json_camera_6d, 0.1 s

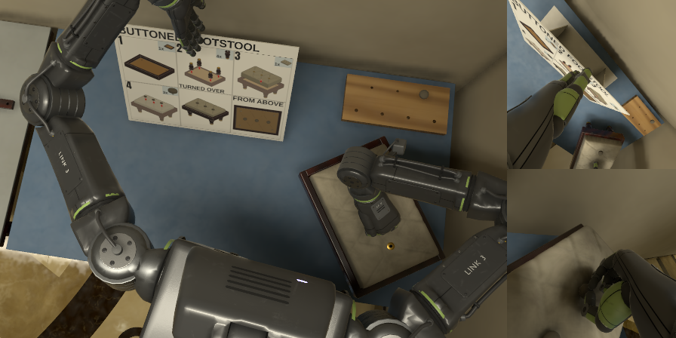R 277 105 1073, 1 19 98, 63 76 -15, 0, tips 17 35 107, 19 54 108, 6 43 74, -10 41 66, -21 39 59. L -49 -281 910, 88 23 42, 44 -3 -90, 30, tips 55 -104 75, 27 -144 97, 4 -154 102, -18 -145 98, -40 -123 85. Base. Camera 1236, 0 -18 -98
{"right": {"position": [0.277, 0.105, 1.073], "rotation": [0.780, -0.616, 0.111, 0.625, 0.765, -0.154], "gripper": 0.000, "thumb": [0.017, 0.035, 0.107], "index": [0.019, 0.054, 0.108], "middle": [0.006, 0.043, 0.074], "ring": [-0.010, 0.041, 0.066], "little": [-0.021, 0.039, 0.059]}, "left": {"position": [-0.049, -0.281, 0.910], "rotation": [0.197, -0.972, 0.125, 0.439, -0.027, -0.898], "gripper": 0.030, "thumb": [0.055, -0.104, 0.075], "index": [0.027, -0.144, 0.097], "middle": [0.004, -0.154, 0.102], "ring": [-0.018, -0.145, 0.098], "little": [-0.040, -0.123, 0.085]}, "base": [0.000, 0.000, 0.000]}

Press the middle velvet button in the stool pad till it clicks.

{"right": {"position": [0.277, 0.106, 1.076], "rotation": [0.780, -0.616, 0.111, 0.625, 0.765, -0.154], "gripper": 0.000, "thumb": [0.017, 0.034, 0.106], "index": [0.019, 0.053, 0.107], "middle": [0.006, 0.044, 0.074], "ring": [-0.010, 0.041, 0.066], "little": [-0.021, 0.039, 0.060]}, "left": {"position": [-0.049, -0.281, 0.910], "rotation": [0.197, -0.972, 0.125, 0.439, -0.027, -0.898], "gripper": 0.030, "thumb": [0.055, -0.104, 0.075], "index": [0.027, -0.144, 0.097], "middle": [0.004, -0.154, 0.102], "ring": [-0.018, -0.144, 0.098], "little": [-0.040, -0.123, 0.085]}, "base": [0.000, 0.000, 0.000]}
